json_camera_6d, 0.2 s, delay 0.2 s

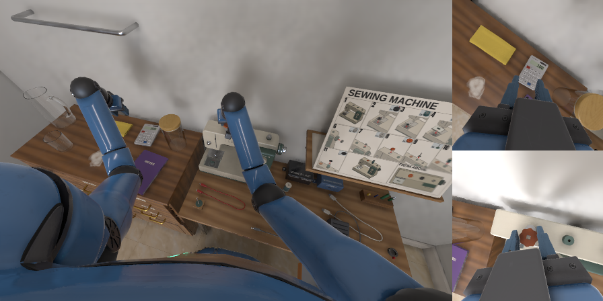R 7 -130 785, -7 10 99, 99 -10 8, 39. L -471 -173 777, -9 11 99, 98 -14 11, 36. Base. Camera 886, 0 -59 -81
{"right": {"position": [0.007, -0.130, 0.785], "rotation": [-0.104, -0.990, 0.091, 0.992, -0.097, 0.079], "gripper": 0.039}, "left": {"position": [-0.471, -0.173, 0.777], "rotation": [-0.151, -0.984, 0.093, 0.984, -0.141, 0.105], "gripper": 0.036}, "base": [0.000, 0.000, 0.000]}

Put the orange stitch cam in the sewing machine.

{"right": {"position": [0.009, -0.136, 0.799], "rotation": [-0.087, -0.993, 0.084, 0.994, -0.082, 0.066], "gripper": 0.036}, "left": {"position": [-0.471, -0.172, 0.776], "rotation": [-0.151, -0.984, 0.093, 0.984, -0.141, 0.105], "gripper": 0.036}, "base": [0.000, 0.000, 0.000]}
